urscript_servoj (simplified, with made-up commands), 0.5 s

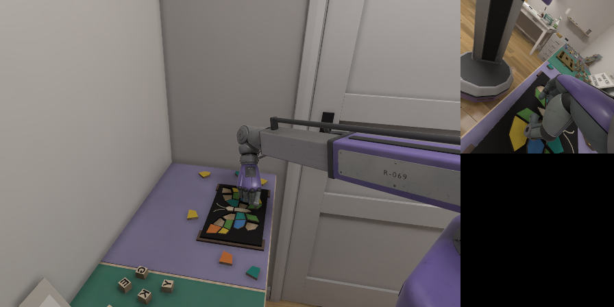R joints 5 76 233 22 -109 -140, 635 4 33, -7 -1 -100, -74 67 4, 15, tips 17 23 105, 17 71 106, 7 34 79, -8 29 70, -17 31 62. Torso joints 701. Base. Camera 93 599 650, 66 -59 -47, -65 -76 2
servoj([0.0834, 1.3296, 0.233, 0.3830, -1.9081, -2.4465])
rq_move(215)
set_thumb([0.017, 0.023, 0.105])
set_index([0.017, 0.071, 0.106])
set_middle([0.007, 0.034, 0.079])
set_ring([-0.008, 0.029, 0.070])
set_little([-0.017, 0.031, 0.062])
set_torso([0.701])
set_base([0.000, 0.000, 0.0000])

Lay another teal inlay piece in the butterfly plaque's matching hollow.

servoj([-0.0188, 1.3034, 0.119, 0.5304, -1.7112, -2.1745])
rq_move(201)
set_thumb([0.016, 0.021, 0.105])
set_index([0.017, 0.075, 0.106])
set_middle([0.006, 0.037, 0.087])
set_ring([-0.009, 0.032, 0.077])
set_little([-0.018, 0.032, 0.070])
